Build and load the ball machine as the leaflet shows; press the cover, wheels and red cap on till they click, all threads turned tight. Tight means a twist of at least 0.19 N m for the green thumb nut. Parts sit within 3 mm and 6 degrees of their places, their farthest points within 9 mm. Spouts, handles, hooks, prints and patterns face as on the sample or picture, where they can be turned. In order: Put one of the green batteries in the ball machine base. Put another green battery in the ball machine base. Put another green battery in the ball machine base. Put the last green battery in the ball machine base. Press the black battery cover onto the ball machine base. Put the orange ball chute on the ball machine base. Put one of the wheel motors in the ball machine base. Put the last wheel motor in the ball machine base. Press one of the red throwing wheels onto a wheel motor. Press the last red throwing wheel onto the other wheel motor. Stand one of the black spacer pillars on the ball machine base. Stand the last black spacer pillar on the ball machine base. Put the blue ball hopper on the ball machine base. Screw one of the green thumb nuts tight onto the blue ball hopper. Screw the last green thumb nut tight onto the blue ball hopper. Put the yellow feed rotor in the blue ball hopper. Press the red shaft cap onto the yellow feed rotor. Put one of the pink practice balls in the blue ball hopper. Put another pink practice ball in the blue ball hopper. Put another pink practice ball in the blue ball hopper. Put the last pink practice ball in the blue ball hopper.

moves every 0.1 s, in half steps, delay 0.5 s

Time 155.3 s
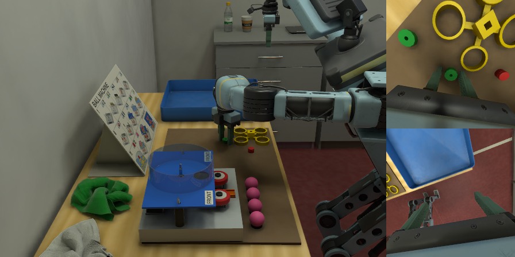C525 R581613709500600499515501599110e658571713 L528680601500600500559500419028e547611527

L498480495500498500500
L494466484500494500500
L491456464500490500500
L485450444500482500500e499466446
L481450424500476500500e502462432
L478450413500472500500
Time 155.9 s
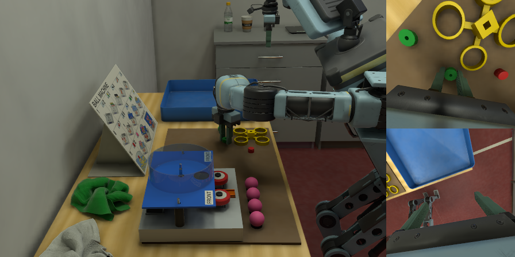C525 R581613709500600499515501599110e658571713 L528678601500600500559500420027e547610526

L476454408500472500500
L474452407500472500500
L475456405498470499500
L475454405498470499500e523472431
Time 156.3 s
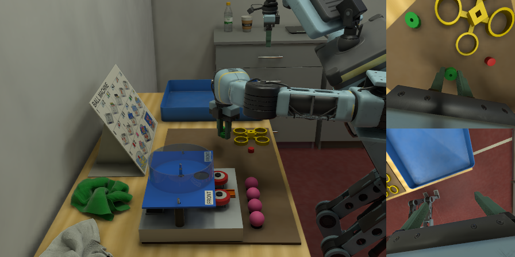C525 R581613709500600499515501599110e658571713 L525668589500600500569500428027e547603515

L477454406499470497500
L475454405500470500500
L475456405500472500500
L474454407500472500500
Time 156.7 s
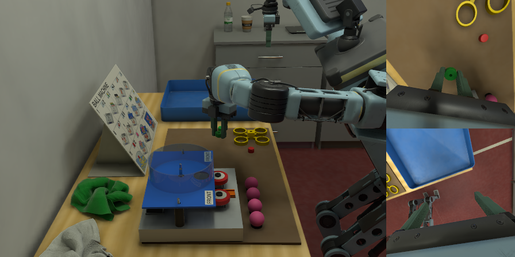C525 R581613709500600499515501599110e658571713 L519658569499600500583500445027e549599498

L474454407498470499500e529480454
L477456406498470499500
L475460405500470500500
L473468405499470502500
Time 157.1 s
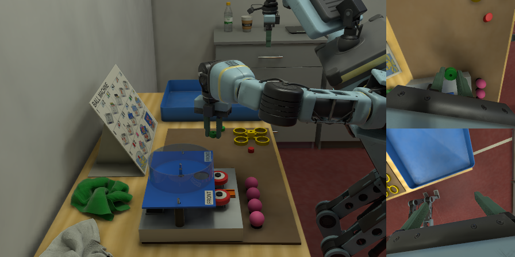C525 R581613709500600499515501599110e658571713 L513648549500600500593500464027e555595483

L473476400497470501500
L473486400498468499500e520500472
L474494398500468500500e519498474
L472500397500468500500
